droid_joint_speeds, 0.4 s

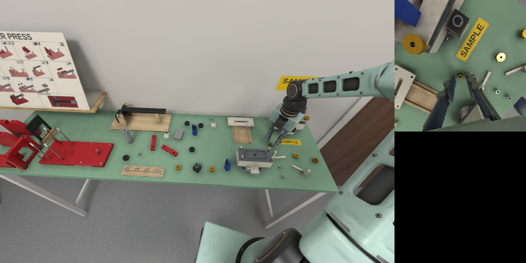R joints 37 47 44 101 -42 50 -123, 529 -42 36, -1 0 -100, -50 -87 0, 28. Torso joints 373. Base. Camera -7 157 654, 61 18 -77, 29 -96 0

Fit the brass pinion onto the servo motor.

[-0.03, 0.05, -0.04, 0.00, -0.04, -0.05, 0.03, 0.79, 0.000, 0.000, 0.000, 0.000]
